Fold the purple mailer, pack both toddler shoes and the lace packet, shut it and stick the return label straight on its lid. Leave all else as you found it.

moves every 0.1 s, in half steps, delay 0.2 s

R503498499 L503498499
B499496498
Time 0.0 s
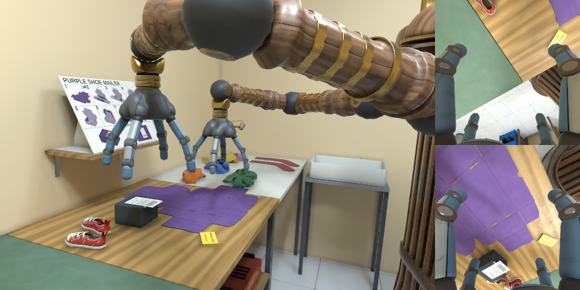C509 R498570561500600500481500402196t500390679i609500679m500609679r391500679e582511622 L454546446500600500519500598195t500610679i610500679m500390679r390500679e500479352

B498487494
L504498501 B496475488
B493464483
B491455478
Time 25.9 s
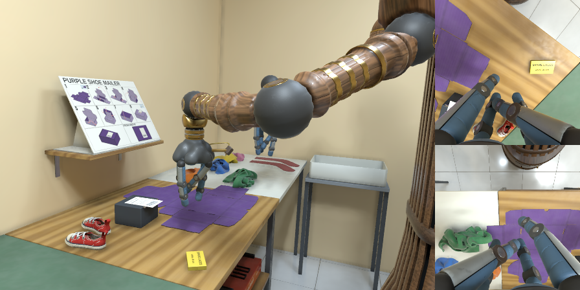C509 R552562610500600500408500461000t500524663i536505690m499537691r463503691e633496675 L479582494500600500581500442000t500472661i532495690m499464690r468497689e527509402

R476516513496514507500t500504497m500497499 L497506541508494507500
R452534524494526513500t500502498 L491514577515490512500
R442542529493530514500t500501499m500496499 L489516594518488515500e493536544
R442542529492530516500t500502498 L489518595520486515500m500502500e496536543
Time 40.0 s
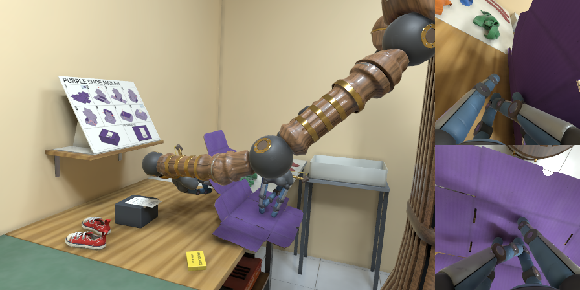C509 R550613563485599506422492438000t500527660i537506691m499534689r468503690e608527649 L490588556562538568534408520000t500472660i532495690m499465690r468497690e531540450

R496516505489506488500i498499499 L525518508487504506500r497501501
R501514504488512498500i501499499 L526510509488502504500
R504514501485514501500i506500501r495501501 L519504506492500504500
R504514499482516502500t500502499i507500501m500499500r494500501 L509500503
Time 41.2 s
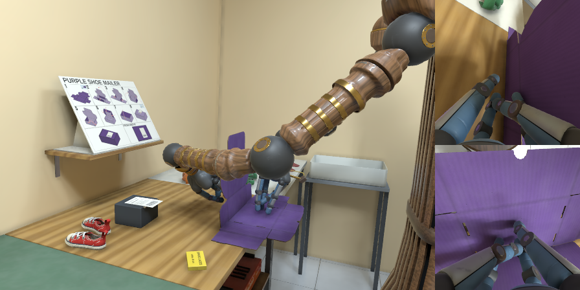C509 R548613563473595487408471476000t500527660i526505689m499536690r470507690e636541651 L504598561561560552546420538000t500472660i532495690m499465690r469497689e531541449

R501522490495528520500r492494501 L523500506496502507500r495501501
R499522489497528520500r493493501 L521500505496502507500r494502502
R498520489499528521500 L519502506496502507500r493502502e496496499
R497520490500528519500t500502499m500497500r495491501 L518502508496502505500e494494500
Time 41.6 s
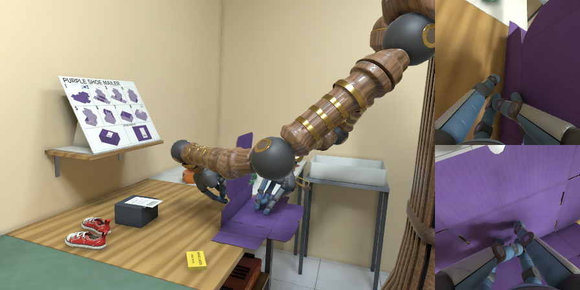C509 R548614562457590494410457494000t500527660i526505689m499536690r467509689e645548646 L508599563559565548550424541000t500472660i532495690m499465690r471495689e532542448

R496520492502526520500i505500501r496490501 L519504506494502504500r494502501
R496518494504524518500i507499501m500496499r494489502 L523504508494502506500r494503501
R497516497501516511500t500501499i508498501r494488502 L530502512489500513500
Ri509497501m500497499r495487502 L538502513484500522500r491503502
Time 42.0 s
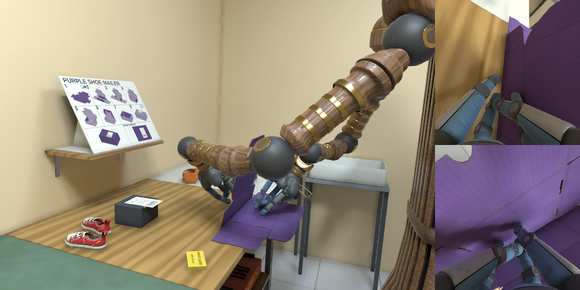C509 R547615560443582507419442511000t500528660i525507688m499537691r465509689e652557636 L512600564557569545554428543000t500472660i532495690m499465690r471496689e531541447

R499512502498502499500i511497501m500496499r498486501 L540506507483500524500r490503502
Ri512496501m500498499r499485500 L532506498485500520500r489503502
Ri512496501r499484500 L518504496490500511500r490502501
Ri511495501r500484500 Lr490501501
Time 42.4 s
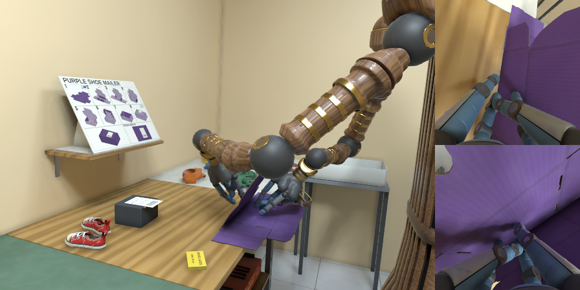C509 R547615559439578513424437515000t500528660i525508688m499536690r465509690e654560632 L518601566546581537564441550000t500472660i532495690m499465690r470497690e531540446

Rt500499501i507494500r500483500 Lr489501501
Ri509494501m500494499r500482500 L503500499500500500500r488501501
Ri509494502m500493499r500481500 Lr488500501
Rt500501499i507494502r500480500 Lr487500500
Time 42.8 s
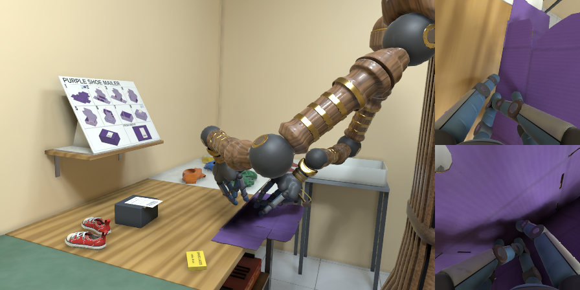C509 R547615560438578514424437515000t500528660i531507687m499536690r467508689e654560633 L520602565542585533567447552000t500472660i532495690m499465690r471498690e530539446

Rt500501499i506494503m500498500r500479500 Lr486500500
Rt500503497i506494503r500479500 Lr485500500
Rt500503497i506494503r500478499 Lr485499500
Rt500503497i506494503r500478499 Lr488499501
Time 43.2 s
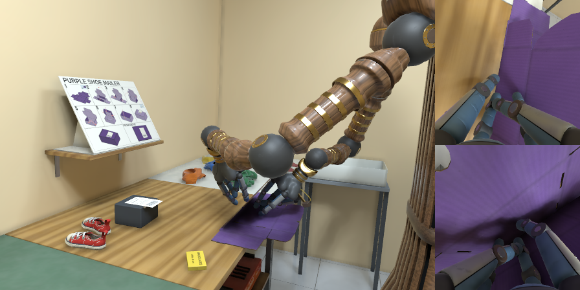C509 R546615560438577514424437515000t500527661i532506687m499534690r467507690e654560633 L520601565542585533567447553000t500472660i532495690m499465690r468498689e530539446

Rt500502499i505494502m501496499r499477499 Lr490499502
Rt500501499i506494502m501495499r501477499
Rt500500499i505494502r502477499 Lr492499503
Rt500501498m501494498r502476499 Lr493498503
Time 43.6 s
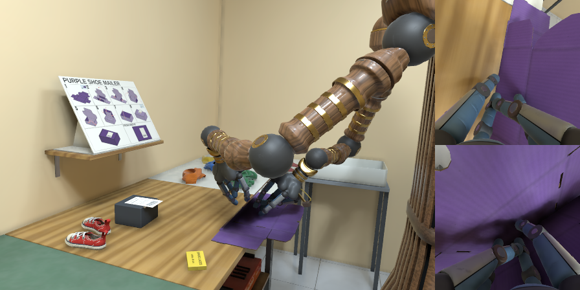C509 R546615560438577513424437515000t500528661i530506688m499536690r466506690e654559633 L520601566542585533567447553000t500472660i532495690m499465690r464497687e530539446

Rt500499500i504494502r502476498
Rt500505495i506494502m501494498r501475498 Lr493498503
Rt500502498i508494503m500496499r502475498 Lr494498502
Ri510493503m500497500r503475498 Lr494498502
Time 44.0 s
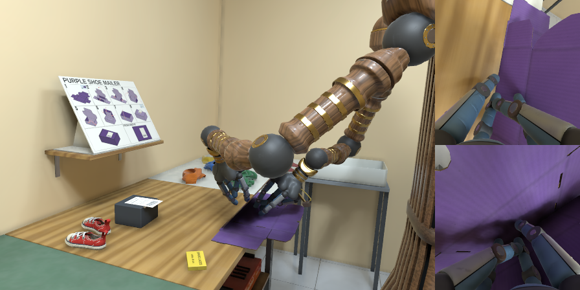C509 R546615560438577513424436515000t500527661i529506689m499533689r466506690e654559633 L520601565542585533567447553000t500472660i532495690m499465690r465497689e530539446

Ri511493503m500498500r503475498 Lr491498502
Rm500496499r503475498 Lr491498502
Ri512493502m501494498r503475498 Lr494498501
Rm501493498r503474498
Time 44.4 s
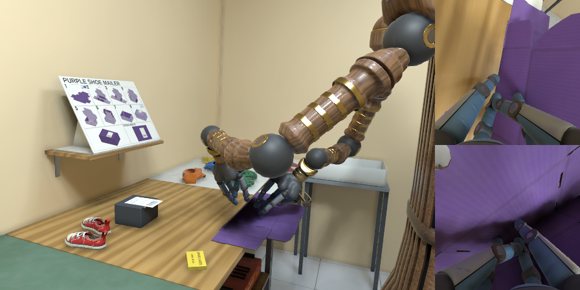C509 R546615560438577513424436514000t500527660i529505689m499534690r467505690e654559633 L520601565542585533567447553000t500472660i532495690m499465690r466497690e530539446

Ri513494502m501495499 Lr495498501
Rt500501498m500496499 L501502498503500499500r495497501
Rr501474498 L489500496508500490500r496497501
Ri512494503r500474498 L474498495515500482500
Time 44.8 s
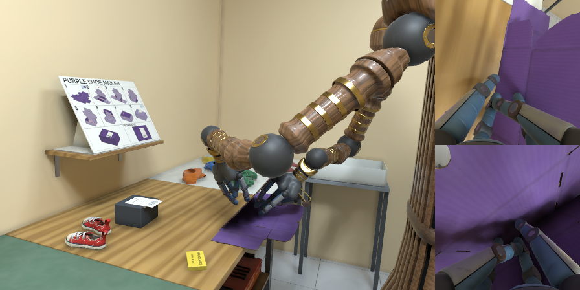C509 R546615560438577513424436514000t500527660i530505689m499533689r468505690e654559633 L520601565542585533567447553000t500472660i532495690m499465690r466497690e530539446

Rt500501499i512494503m500499500 L467496493518500479500r497498501
Rt500502498m500503500 L462494489520500477500r499499501
Rt500501499i513493502m500504500r501474497 L445494475522496478500r500500501e501500503
R504518495i507493501m500503500 L429496459524492481500e497496497
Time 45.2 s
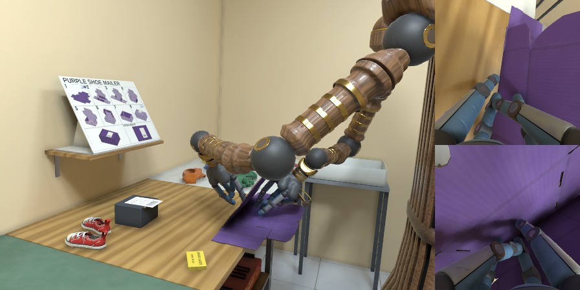C509 R546615560438577513424436515000t500526660i532505690m499532689r468504690e654559633 L516601565551576540560435547000t500472660i532495690m499465690r464495690e531541447

Rt500501499i505493501m500500499 L430500453518490489500r497501500
Rt500501500i502493500m500496499r502474497 L440508452511486498500r500501500
R504518495496500494500t500499501i510493501r501474498 L446512454510484501500
Rt500500501i506493500m500496500r501474498 L449512453506486500500r496501501
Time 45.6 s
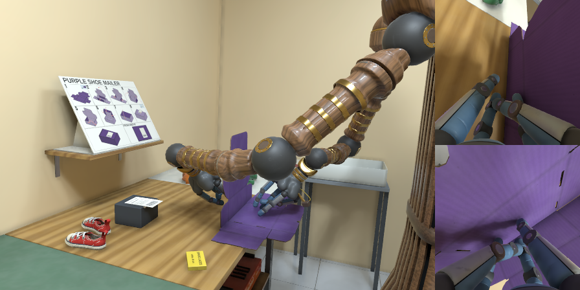C509 R546615560438577514424436515000t500527659i533506690m499535689r467504689e654559633 L500600557558560555547420537000t500472660i532495690m499465690r467495690e533542444

Rt500501499i511493501m500499500 L458506443492490497500
Rt500502499i509493501m500499500r502474498 L466502431476492496500r497501500e479472474
R505518498m500497499r505474497 L473502425468494493500e473464474
R505514498i503493501m500497500r505474497 L473500425468494493500r500501500e472464482
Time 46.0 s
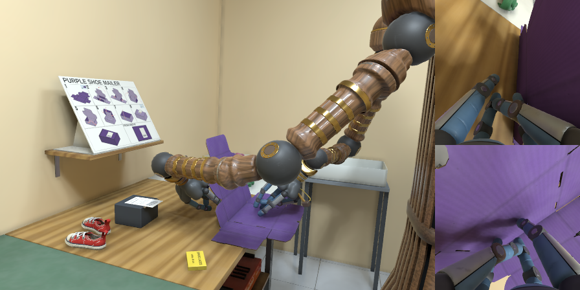C509 R546615560438577514424436514000t500527660i535506690m499534689r467504689e654559633 L491602547553559561543419540000t500472660i532495690m499465690r465496691e534542440

R502496501494498492500i501492501 L473500425468496493500r503500499e472464490
R497478508496494486500 L476500428468496493500e473464493
R487480527496482475500i500499501m500499500r503479497 L504500444474498491500
R477488543495472465500i496505500r501491499 L535500459479500488500
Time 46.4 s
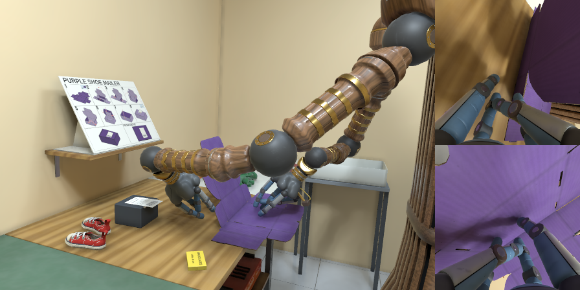C509 R546614560439578513423438514000t500528660i538501690m499534689r469498689e653559633 L484603529554569548536429560000t500472660i532495690m499465690r465497691e529535434

R472494552497468461500i495507499r499500501 L550502466480502489500
R468496550498466461500i494505499r497511503 L545502469482502490500
R471502543498470468500m500499500r496520503 L529500483490500492500
R476508532498478474500r497520502
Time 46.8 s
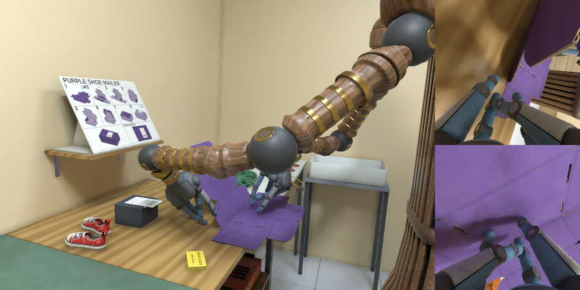C509 R541612569461592501408461496000t500528660i534504690m499535690r472480687e640550643 L490603517559572535530439574000t500472660i532495690m499465690r469497689e530534429

R485518518499488485500i499500499r498512501 L504500499
R495526509i500500499r499507500
R502526501t500502499i502500500r497505500
Ri500499500r497506500
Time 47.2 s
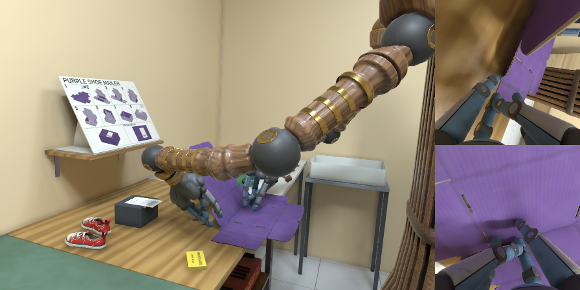C509 R537613575476597497404476483000t500528660i532505690m499536690r471498689e633545645 L492603515561572533528441575000t500472660i532495690m499465690r469497689e530534428

Rt500501500r495506501
Rt500501499m500498500r495506501
Ri501497500
Rr493507501
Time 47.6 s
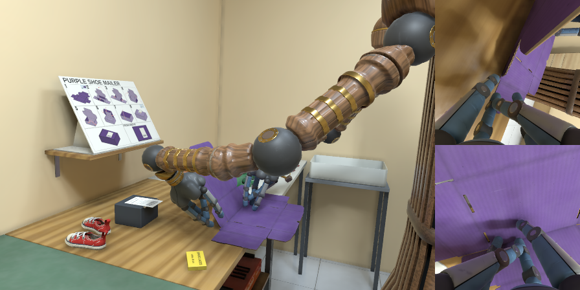C509 R537613575476597497404476483000t500529660i532507689m499537690r471501689e633545645 L493604515561572533528441575000t500472660i532495690m499465690r469497689e530534429

Ri501496501m500496499r493508501 L500498500
Ri500496500m500495499r494508501
Ri500496501r496509501 L499500502
Ri503495501m500497499
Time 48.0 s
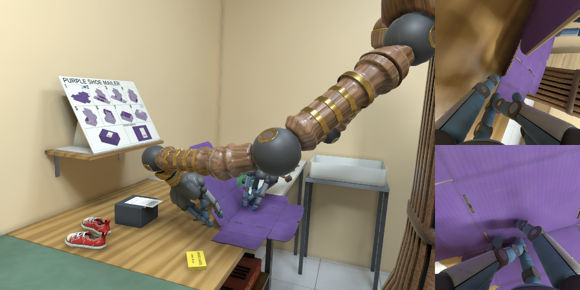C509 R537613575476597497404476483000t500528660i531507689m499537691r470502689e633546645 L492603515561572533528441575000t500472660i532495690m499465690r469497689e530534429

R497524501m500496499r496506501
Rm500497499r494504502
R499524502500500500500m500499500r493502502 L506504508
Ri504495501r492501502 L512512525
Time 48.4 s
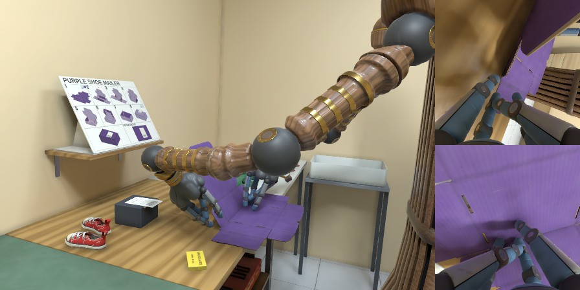C509 R537613575476597495405476483000t500528660i529506689m499536690r470507689e633546645 L492604516561572533528441575000t500472660i532495690m499465690r469497689e530534429

Ri505495501r496500501 L516514535e493500521
Rr489500502 L514506534e491498520
Ri507495501m500497499r489499502 L514496520
L518490502500500500500
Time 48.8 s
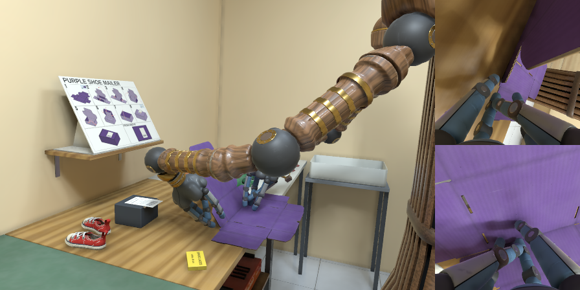C509 R537614575476597495405475483000t500528660i529506689m499538691r472507689e634546645 L494606520561572533528441575000t500472660i532495690m499465690r469497689e529534431

Ri507495502r488498502 L527484488500502506500
R499522502i505495501r487498502 L546478482501506517500
Ri507496502r486498502 L561478487501508528500i502500500
R501522503503500499500t500501499i508496502r486498501 L565484501500506536500e547518436
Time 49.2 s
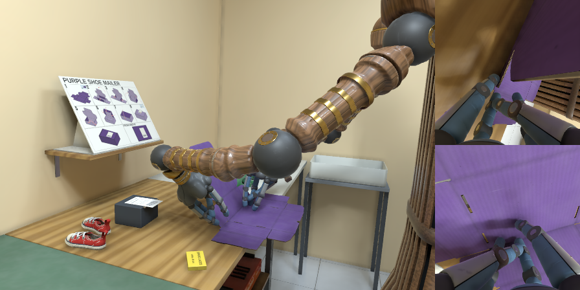C509 R537614574476597495405475483000t500529660i529505689m499536690r472506689e634546645 L500603521559574532532442575000t500472660i532495690m499465690r469497689e534537425

Ri507496502r485497501 L562488515501504540500e541514448
Ri508496502r485497501 L561492527498502537500i498502499
Rt500501499i509496502r484497501 L557496536497502533500
Rr487496501 L546502543500504523500i498503500
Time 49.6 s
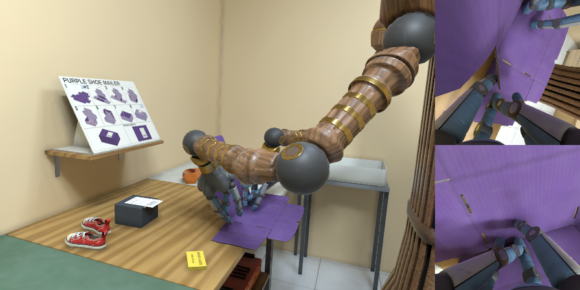C509 R537613575476597495405475482000t500529660i530505689m499537690r471505689e634546645 L513601522536588530550454574000t500472660i534493690m499465690r468497689e544541412

Ri510497502r481496503 L535506546504506514500i498503500
Ri511497503r480496503 L526510547506506508500e499512521
Rr488495503 L517514548506504506500i500503500e498510525
Ri512497503r489495503 L506518551509504505500e499514529
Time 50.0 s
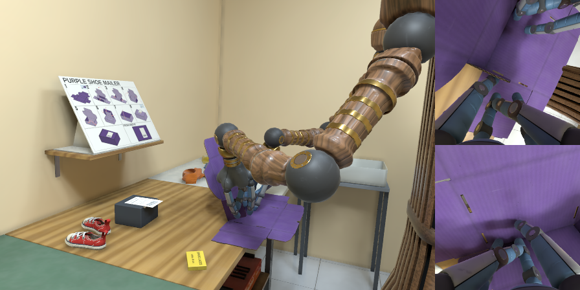C509 R537614574476597494405475482000t500529660i529505689m499537690r467505687e634546645 L521601530522593530558463572000t500472660i531494689m499465690r468497689e546543414

L500518544510506501500e499512527
Ri507497501r491494503 L498510525i503501501
Ri506497501r491494503
Ri514497502r491493503 L500500500i503500501
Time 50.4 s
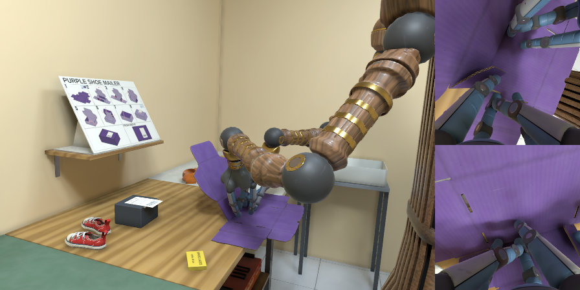C509 R537613575476597494405475482000t500529660i529505689m499537690r466505688e634545645 L522605541521592534562461568000t500472660i530496689m499465690r468497689e545546420

R503522499r484493504 Li503500501
Ri515497502r486493504
Ri516498502r487493503 Li502499500
Ri516498501r490492503 Li503499500
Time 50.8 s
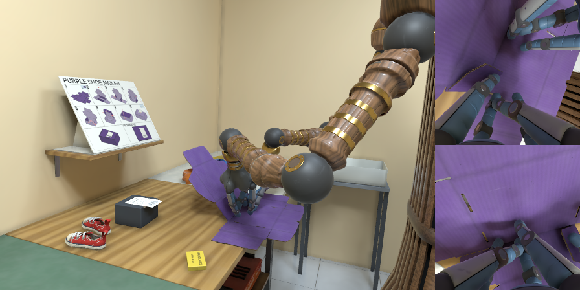C509 R537613575475597496405475482000t500529660i529505689m499537690r468505689e633545645 L522605541521591535562460567000t500472660i532496690m499465690r468497689e546546420

Ri516498501
Ri517498501r490492502 Li502499500
Ri514498501r487491502 L502494488497498501500
Ri520499503r487491502 L505484466494496500500i500499500
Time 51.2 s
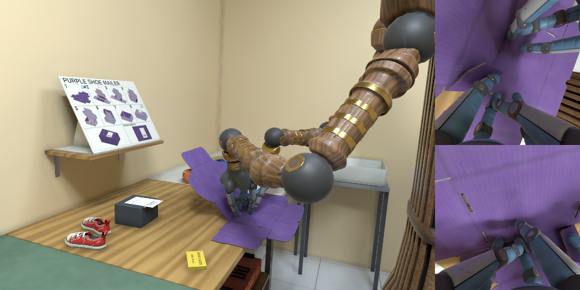C509 R537613575475597496405475482000t500529660i532505689m499537690r470505690e633545645 L522605541521591535562460567000t500472660i533496690m499465690r468497689e546546420

Ri513499503 L502482452491494497500i499499500
L492484451492496493500
Ri512499503r485491502 L487484445496506499500e495478466
L489480433502518507500e502470446
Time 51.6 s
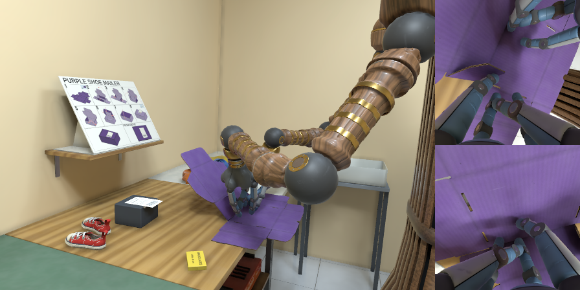C509 R537614575475597496405475482000t500529660i534504688m499537690r471505689e633545645 L523603535520593532560463571000t500472660i533495689m499465690r468497689e547545416

Ri512499503r484490502 L494478426504528514500
Ri511500504 L496478425505530516500
Rr483490502 L498482432505530516500
Ri517500504 L502490444504532514500
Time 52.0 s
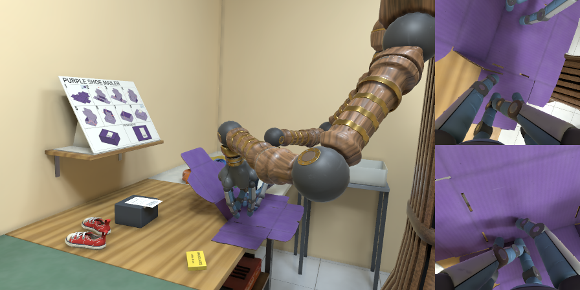C509 R537614575475597495405475482000t500529660i533504688m499537690r471504689e633545645 L520599520519593530570466563000t500472660i532494689m499465690r468497689e549539404

Ri513500503r483490501 L505496460502532513500
Ri514500503r483490501 L506500470500532513500e499470472
Rr482490501 L506502477500532513500e494472479
Ri515500502r482490501 L509502480501532511500e496476480
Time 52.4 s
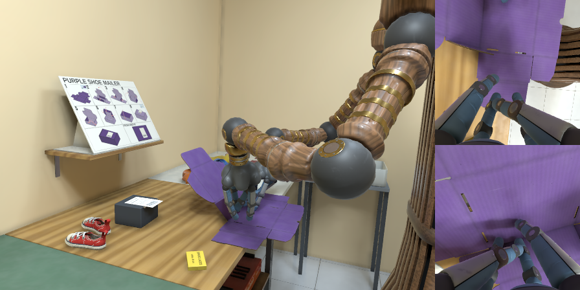C509 R537613575476597495405475482000t500529660i530505689m499537690r470504690e634545645 L520596507514595529588475540000t500472660i532494689m499465690r468497689e553532391

Ri512501502r480490501 L511502480501532511500e498478480
Ri509501501r478490501 L512504479500532513500e498476480
Ri512500501 L511504480500532513500
Ri505500500r482491500 L510502482500532513500
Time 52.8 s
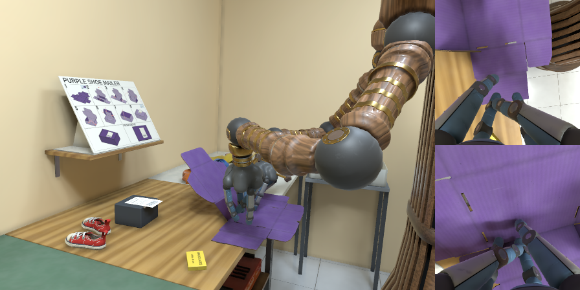C509 R537613575475597496405475482000t500529660i534505690m499537690r469503690e633545645 L522597502512596526597483516000t500472660i532494689m499465690r468497689e553526386

Ri515500501r482491500 L510502482502532513500
Rr484491501 L512504483502532513500
Ri516500501r486491503 L512502483500530513500
Ri516499501 L510502482500530513500
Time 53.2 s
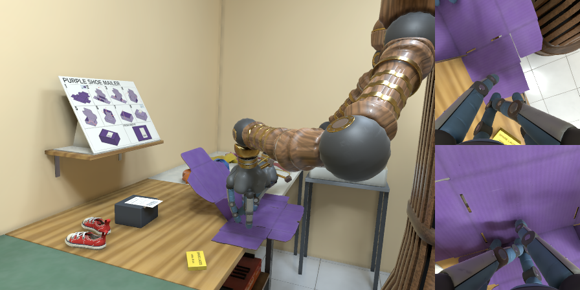C509 R537614574476597495405475481000t500529660i530506690m499537690r462503687e633545645 L524598498509596525600493494000t500472660i532494689m499465690r468497689e554523383

Ri516499501r489493504 L520504490500538513500
Ri516499500r489493504 L537508496497546516500e480470495
Rr489493504 L548510502496552518500
Rr490494503 L550510502494554517500
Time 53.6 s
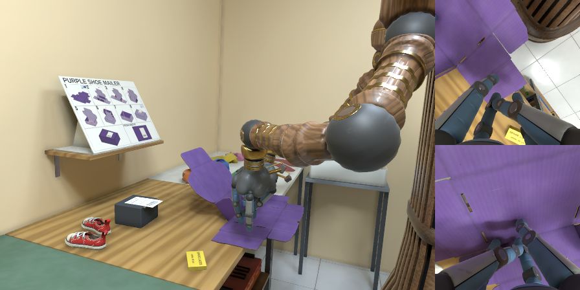C509 R537613575476597495405475482000t500529660i533506690m499537690r462502688e633545645 L528599494504597523593504464000t500472660i532494689m499465690r468496689e553516379

Ri517499500r490494503 L552510503494554517500
Ri511498500r490494503 L552510503496554518500
Ri509498501 L552510503496552518500
Rr490495503 L552510503495552515500
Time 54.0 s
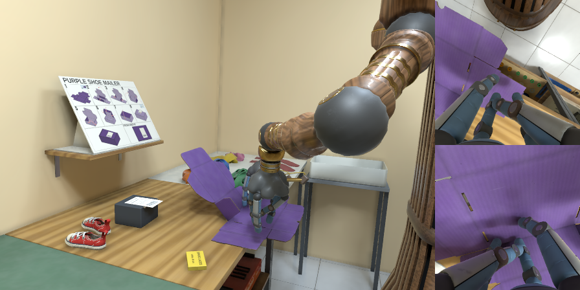C509 R537613575476597497405475482000t500529660i539506688m499537690r465502688e633545645 L538601494500598519572513432000t500472660i532494689m499465690r468497689e548511380

Ri503498502r490495503 L539508503496542511500
Ri502498502r491495503 L518502502498520506500
Ri501498502
Ri501498502r489496502
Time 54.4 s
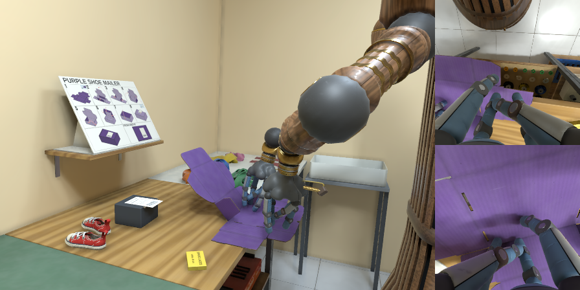C509 R537613575475597498405475482000t500529660i543506688m499537690r467502690e633545645 L548604494495598517540518410000t500472660i532494689m499465690r468496689e542507383

Ri501497502r494496501
Ri501497502r496496501
Ri501497501r495497501
Rr492497501 L501500503
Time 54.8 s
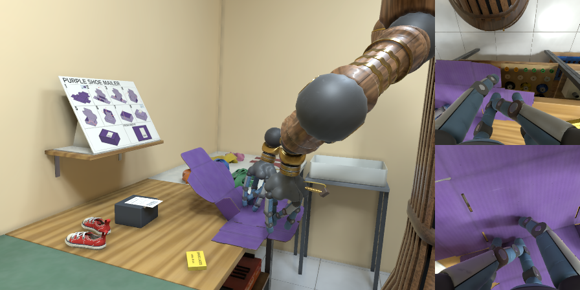C509 R537613575476597496405475482000t500529660i539506690m499537690r466502691e633545645 L548603494494598517538517409000t500472660i532494689m499465690r468497689e542507383

Ri501497501r497497500
Ri499496501r494497501 L501500503
Rr492497501
Ri494496499
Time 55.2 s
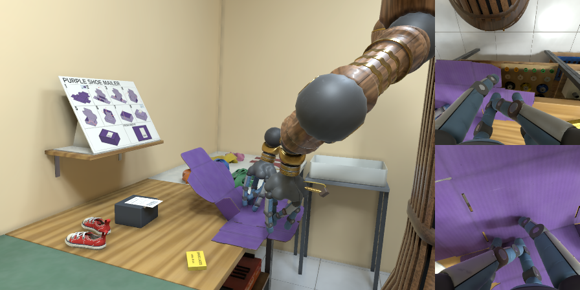C509 R537613575476597496405475482000t500529660i539506690m499537690r466502690e633545645 L548604494495598517538517409000t500472660i532494689m499465690r468497689e542507383

Ri497496500r492498501
Rr493498501 Lt500503503i497501497m500505496r503501497
Ri497495500 Lt500507506i493503483m500509482r506502482
Ri497495499r495498501 Lt500520514i494505460m501506460r501503460
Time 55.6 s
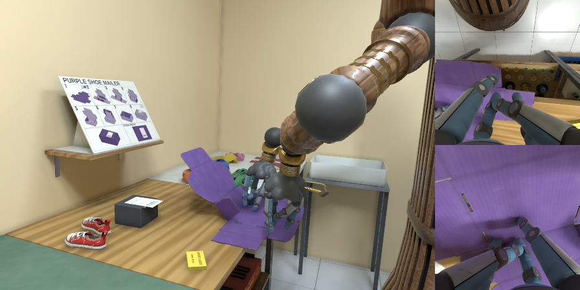C509 R537613575476597496405475482000t500529660i537506691m499537690r464503690e633545645 L548604494495598517538517409000t500472660i532494689m499465690r469497689e542507383

Ri496495499r496498501 Lt500526517i505505449m501500449r496503450
Ri494495499r496499501 Lt500525516i513503461m501502458r488502464
Ri497497499 Lm500499476r489501481
Rr496499501 Lt500504502m500494496
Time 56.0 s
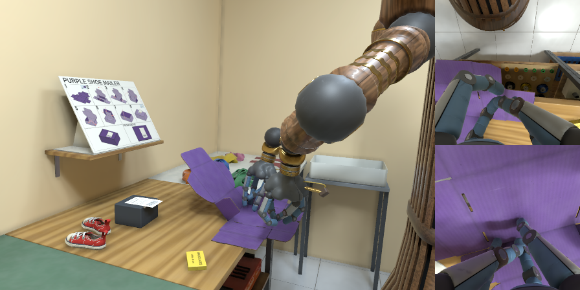C509 R537613575476597497405475482000t500529660i533505690m499537690r466503690e633545645 L548604495495598517538517409000t500484669i521499652m500468660r477499652e542507383

Li503500498m500495496r497500497
Ri503499500 L507502504r499500498
Ri505500500r495499501 L540516520501498504500
Ri507501500 L574528538502498511500m500500499
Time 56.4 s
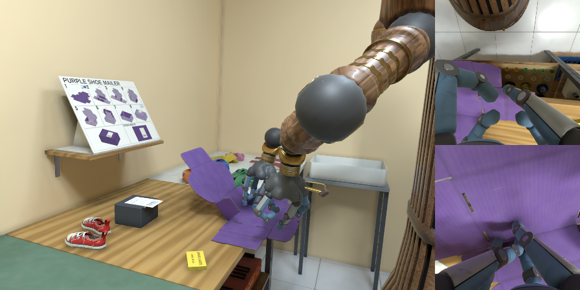C509 R537613575475597498405476482000t500529660i523502688m499537690r468503690e632545645 L548604495494598517538517409014t500500679i534500633m500466634r466500633e542508384

Ri509501500 L590534546504500514500
Ri510502500 L586538551502500511500
Ri511502500r496498501 L567550559502498507500
Ri507502500 L545560566
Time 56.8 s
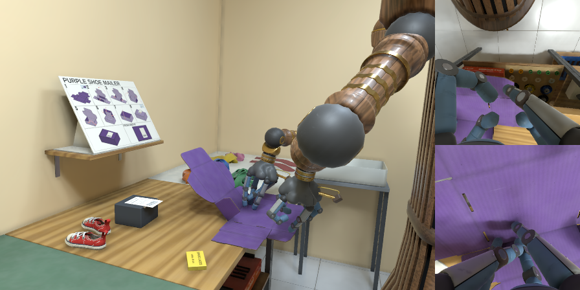C509 R537613575476597498405476482000t500529660i525503687m499537690r467504690e632545645 L564610503487597519537522410015t500500679i534500632m500466632r466500632e546527393

Ri508501501 L524558572501500503500
Ri506501501r495498501 L508548570503500503500
L487528563507500504500
Ri504500502 L470506551509500505500
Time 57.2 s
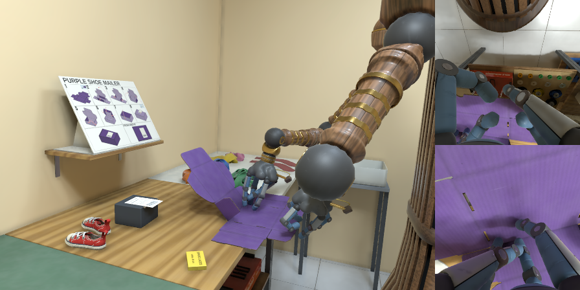C509 R537614576475597499405476482000t500529660i533505687m499537690r469503690e632545645 L572623518484597519538524411015t500500679i534500632m500466632r466500632e549543409

L473488529507502504500
Ri503500502r494498501 L482472511
Ri503499502 L490454503
Ri503498502 L492442504
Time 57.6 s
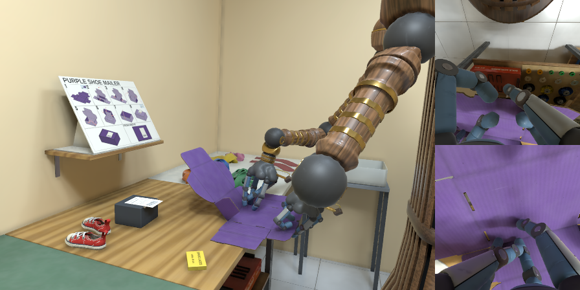C509 R537614576475597498405475482000t500529660i533506687m499537690r468504689e632545645 L567624527481595523537529411017t500502680i534500632m500466632r466500632e549545413

Ri502498502r496498501 L485438507
Ri501496501r497497501 L473438512t500496498
Ri502495501 L461442516t500496497
Ri502495501 L449452520t500495497
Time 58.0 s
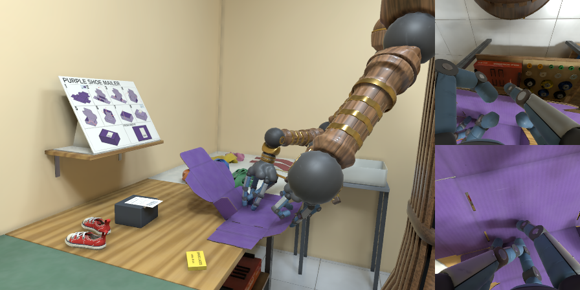C509 R537613575475597498405475482000t500529660i531508688m499537690r467504689e633545645 L564611528481595524536530412018t500504681i534500632m500466632r466500632e546542413

Ri502494501 L444470523t500493496
L442484522
Ri502492502 L447496520t500491495
L453506520t500491495
